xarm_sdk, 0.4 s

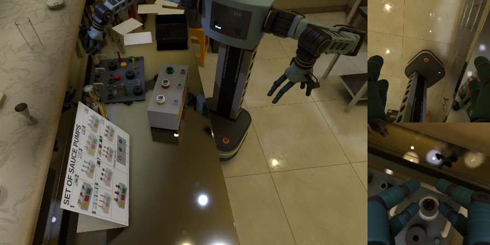R 446 -648 145, 48 -29 -83, -51 -86 0, 17, tips 19 -18 129, 19 15 129, -19 21 130, -19 -21 130. L 422 379 338, 0 0 -100, 73 -69 0, 112, tips 19 66 131, 19 -66 131, -19 -66 131, -19 66 131. Base. Camera 1162 379 1000, -52 -31 -80, -51 86 0
right.set_servo_cartesian([446.1, -647.8, 145.4, 179.8, -33.9, -30.5])
right.set_gripper_position(130)
right.move_thumb(18.6, -17.9, 129.4)
right.move_index(18.6, 15.4, 129.1)
right.move_middle(-18.6, 20.8, 130.4)
right.move_ring(-18.6, -20.7, 130.4)
left.set_servo_cartesian([422.2, 378.6, 337.7, -179.8, 0.2, 46.5])
left.set_gripper_position(850)
left.move_thumb(18.6, 66.1, 131.0)
left.move_index(18.6, -66.1, 131.1)
left.move_middle(-18.6, -66.1, 131.1)
left.move_ring(-18.6, 66.1, 131.0)
base.move(0.0, 0.0, 0.0)

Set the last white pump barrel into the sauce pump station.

right.set_servo_cartesian([446.2, -648.7, 152.8, 179.8, -33.9, -30.5])
right.set_gripper_position(185)
right.move_thumb(18.6, -20.1, 131.0)
right.move_index(18.6, 20.8, 131.0)
right.move_middle(-18.6, 20.4, 131.3)
right.move_ring(-18.6, -20.5, 131.2)
left.set_servo_cartesian([422.3, 378.4, 337.7, -179.9, 0.3, 46.5])
base.move(0.0, -0.2, 0.0)
